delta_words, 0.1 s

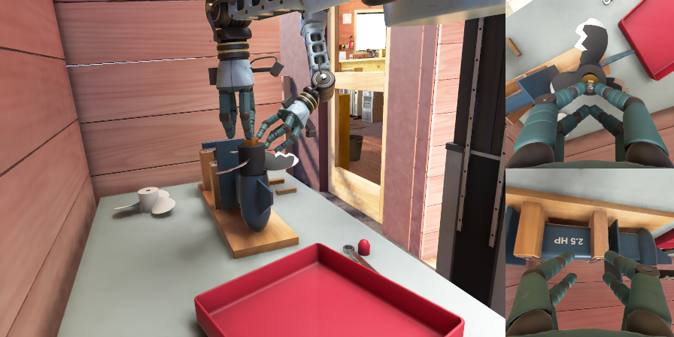R 30 195 890, -72 57 -40, 49 0 -87, 40, tips 19 -28 131, 19 28 131, -19 28 131, -19 -28 131. L -33 121 667, 0 100 0, -13 0 -99, 8, tips 18 12 131, 19 -11 131, -19 -6 128, -19 7 128. Base. Camera 355, -2 29 96, 100 7 0

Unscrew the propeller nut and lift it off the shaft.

R right 0 open 1t500500499i500500500m500500500r500500500 L right 4 down 3 near 13 ccw 37 close 8t501489496i499516493m500508496r500492496
